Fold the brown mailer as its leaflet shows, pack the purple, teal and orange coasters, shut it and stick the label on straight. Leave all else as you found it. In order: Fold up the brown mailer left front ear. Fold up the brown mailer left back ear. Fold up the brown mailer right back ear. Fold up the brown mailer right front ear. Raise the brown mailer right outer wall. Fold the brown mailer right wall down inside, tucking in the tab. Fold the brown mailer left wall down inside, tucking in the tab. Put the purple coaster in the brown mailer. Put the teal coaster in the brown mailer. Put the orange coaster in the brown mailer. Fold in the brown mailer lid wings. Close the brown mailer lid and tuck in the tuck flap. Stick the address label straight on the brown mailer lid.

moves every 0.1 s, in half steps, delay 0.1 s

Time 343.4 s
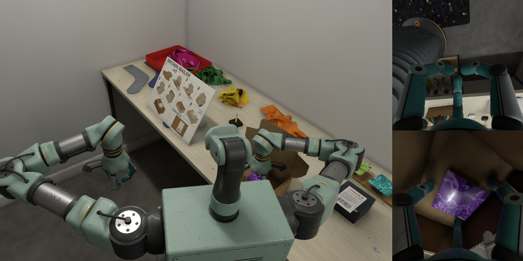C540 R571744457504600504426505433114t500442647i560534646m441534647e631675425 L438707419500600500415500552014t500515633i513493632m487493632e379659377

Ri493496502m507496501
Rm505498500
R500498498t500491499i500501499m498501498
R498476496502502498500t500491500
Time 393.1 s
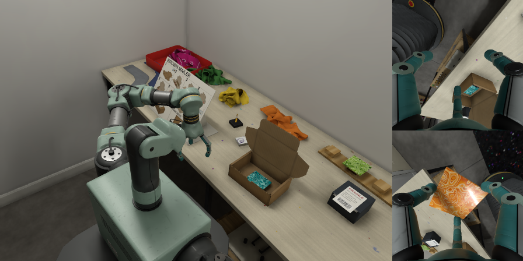C540 R601688276515599494411516543096t500447647i550528647m450528647e538637231 L502711466507600493484508598106t500564647i552470647m448470647e429664487

R523574603504474500500 L545520534490480490500t500492500i490506500m510506500
R516570607502472498500 L547520536490480490500t500491500i490506500m510506500
R510562610502472498500 L547520534490480490500t500491500i495503500m505503500
R500554614502472498500 L545520534490480490500t500491500i496503500m505503500
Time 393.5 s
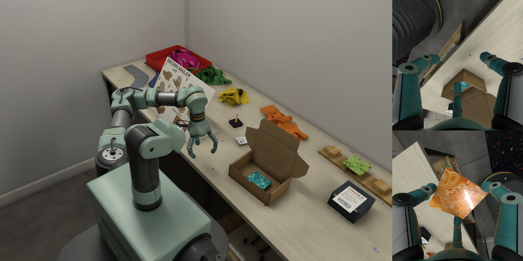C540 R606703297516599499405515527096t500447647i550528647m450528647e555646237 L512715473515598487472516595080t500554647i539478647m461478647e432668487

R494544618502472500500 L545520532490480490500t500489500i497502500m504502500
R486536622500472500500 L545520532490482490500t500499499i497502499m503502499
R480526625500472500500e618638624 L547522532490482490500t500491498i486508496m514508496
R474518627500474500500 L547524530490482492500t500495500i499500500m501500500
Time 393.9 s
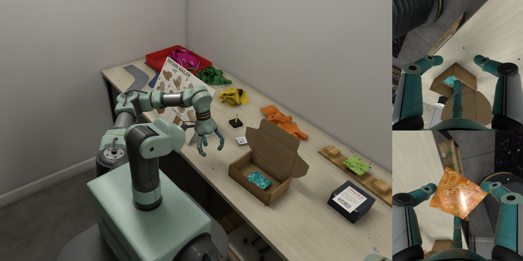C540 R607711318515599502402515510096t500447647i550528647m450528647e574662248 L521718479522596483462524589066t500543647i535480647m466480647e436672487

R470508627500474500500e593576643 L545528528488482492500t500490499i490505498m510506498
R466504627500474500500e581540643 L543530523488482492500t500499501i506497502m494497502
R464502627498474500500e573506643 L541534521486484494500
R462500627498474500500e563494644 L541536517486486494500
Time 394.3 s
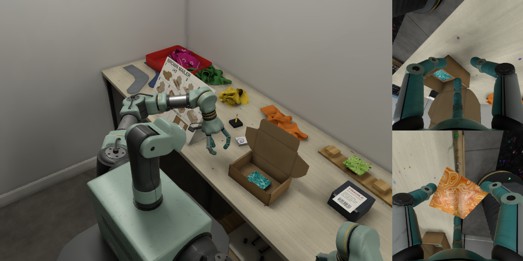C540 R602714341514599504401515494096t500447647i550528647m450528647e589677269 L530723484528594479454532583050t500536646i527484645m473485645e441677487

R462500625498474502500e553488644 L540540513484486495500i503498500
R462498625500474502500e541490641 L538540509484488495500m499499500
R464500625500474502500e531484641 L536540509484488497500
R464500627500474500500 L536540505484488497500
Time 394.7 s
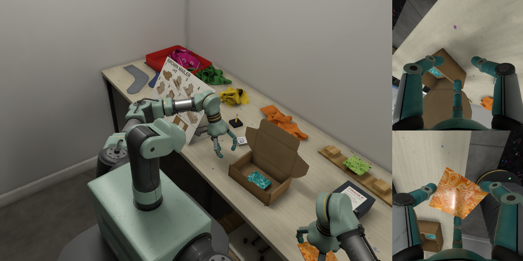C540 R596714363513599505403514478096t500447647i550528647m450528647e599674292 L537729487533591473448541575060t500538647i533481647m467481647e447682486

R464500625500474500500t500504500 L534540505484488495500
R462500625500476502500 L534538499486490496500
R462500625500476502500m522495498 L535530483
R462500627500474502500 L535520469
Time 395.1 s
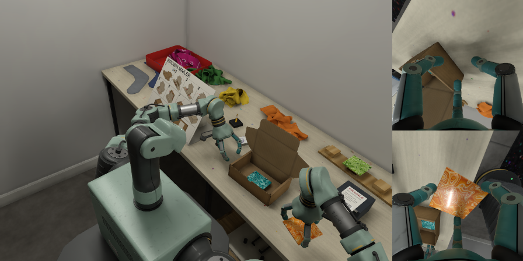C540 R590714386512599506408513463096t500447647i550528647m450528647e602672315 L544736488536587467444549567061t500538647i533481646m467481647e453687484

R464500625500474500500 L531508461
R464500625500474500500 L525502463
R464500623500476500500i477496498 L523500465
R464500625500474500500 L523500465
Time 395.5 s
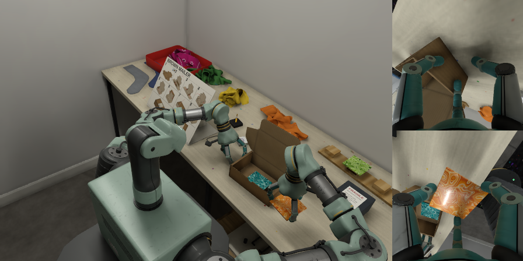C540 R585714406510599506414512451096t500447647i550528647m450528647e599670338 L549739484537586466444550566061t500538647i533481646m467481647e458690483

R464500625500474500500e442500630 L525500465
R466500611500476500500 L525500465
R478500571 L523500467
R489500528 L521500469i500499501
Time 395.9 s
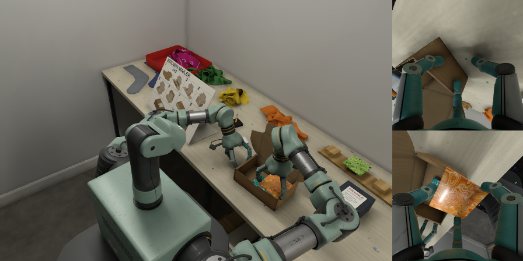C540 R579714429508599506423511438096t500447647i550529647m450528647e590668359 L554739479537586466444550566061t500538647i533481646m467481647e461690482

Ri478495498 L513500476
Rm523496498 Lm499499500
hold
L498500496
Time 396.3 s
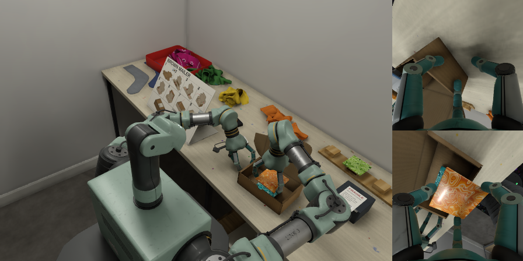C540 R577714435508599507425511434096t500447647i550529647m450528647e588668362 L557739475537586466444550566061t500538647i534481647m467481647e464691481

Li500499500
R498508508t500503500 L492494500
R497536536498498502500 L476478513502502498500i500500499
R498564562496496504500 L461462523506506494500
